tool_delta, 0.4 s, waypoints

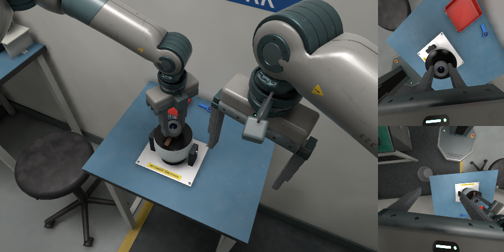R 121 421 240, 0 100 0, -80 0 60, 128. L -22 605 451, 0 100 0, 80 0 59, 45. Base. Camera 766, 3 80 60, 100 -4 0

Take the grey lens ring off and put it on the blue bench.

R491528514500500500500 L505497467500500500490 B500500500
